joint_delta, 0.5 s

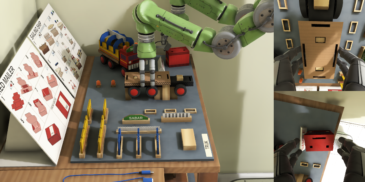R joints 17 -18 54 80 70 -159 -139, 431 -307 98, 0 0 -100, -98 -20 0, 106, tips 18 -61 146, 18 61 146, -18 61 146, -18 -60 146. L joints -22 36 1 74 123 144 56, 568 -4 91, 0 1 -100, 0 100 1, 90, tips 18 54 147, 18 -52 147, -18 -52 147, -18 54 147. Torso joints 752. Base. Camera 577 1554 833, 2 -89 -46, -100 -1 -3

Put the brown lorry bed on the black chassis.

R500500501500500499501501t500500500i500500500m500500500r500500500 L500500502500497505497506t500504500i500496500m500496500r500504500 B500500500
